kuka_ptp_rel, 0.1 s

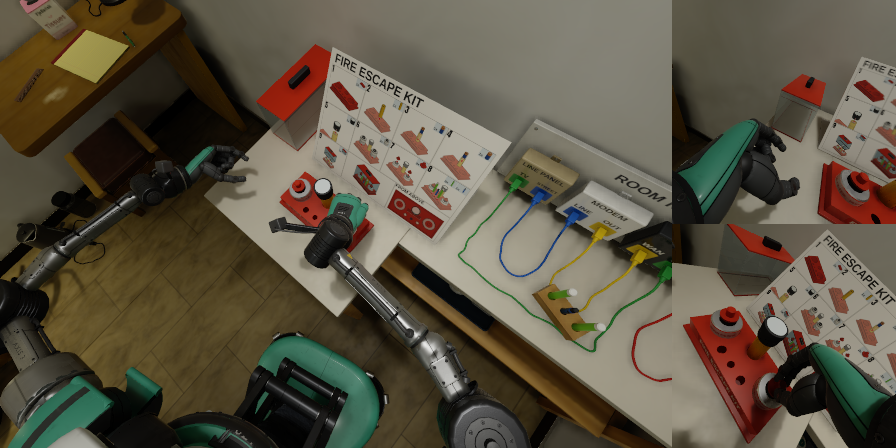R joints 103 22 -89 92 60 -72 65, 584 38 89, 1 3 -100, 98 19 1, 7, tips 15 37 124, 24 58 125, 7 59 125, -10 43 56, -22 42 51. L joints 101 84 -99 100 98 -21 53, 606 344 99, 35 -71 -62, -90 -43 -1, 28, tips 15 -17 124, 15 -76 125, 6 -43 74, -10 -40 66, -21 -39 59. Torso joints 194. Base. Camera 401 -132 754, 24 26 -94, 44 -89 -13

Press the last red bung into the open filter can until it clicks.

R: GRIP(0.0)
L: PTP_REL {A1 0.00, A2 0.03, A3 0.01, A4 0.01, A5 0.06, A6 0.00, A7 -0.06}
L: GRIP(27.5)
